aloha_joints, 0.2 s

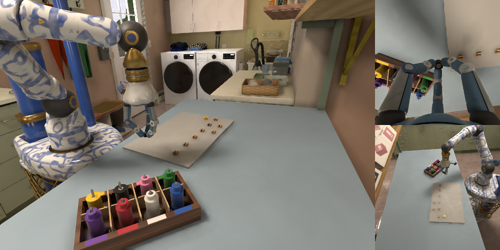R joints 57 43 92 109 -44 77 -8, 448 50 117, 0 1 -100, 57 82 0, 12, tips 0 -13 146, 15 8 147, -11 8 146. Torso joints 484. Base. Camera 876 -316 365, -55 74 -39, 81 58 -5
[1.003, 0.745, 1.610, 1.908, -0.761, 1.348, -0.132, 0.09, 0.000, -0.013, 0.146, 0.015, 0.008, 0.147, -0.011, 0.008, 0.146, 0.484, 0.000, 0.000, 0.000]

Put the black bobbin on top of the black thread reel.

[1.059, 0.762, 1.570, 1.834, -0.782, 1.381, -0.150, 0.00, 0.000, -0.001, 0.140, -0.006, -0.002, 0.135, 0.004, 0.001, 0.138, 0.483, 0.000, 0.000, 0.000]
